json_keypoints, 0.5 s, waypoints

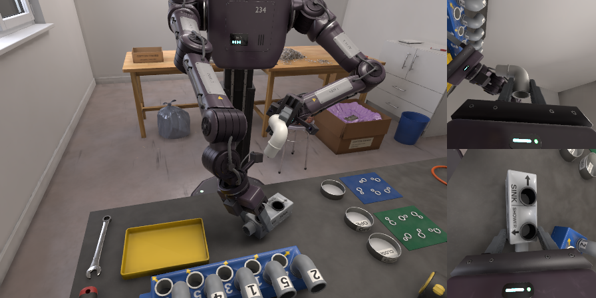R 662 -30 33, 4 44 -90, 71 62 34, 65. L 581 16 264, 90 -40 19, -2 38 92, 33. Camera 1102 -152 543, -83 6 -55, 6 100 2
{"right": {"points": [657.1, -82.9, 140.3, 631.9, -55.9, 18.5, 692.2, -3.4, 47.2]}, "left": {"points": [473.4, 64.1, 241.6, 580.4, 26.1, 288.5, 581.6, 5.9, 239.6]}}

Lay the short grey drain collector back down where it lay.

{"right": {"points": [659.7, -79.7, 140.8, 631.7, -55.6, 17.5, 697.6, 1.9, 48.8]}, "left": {"points": [473.5, 64.3, 241.6, 580.9, 20.1, 273.5, 581.3, 12.3, 254.7]}}
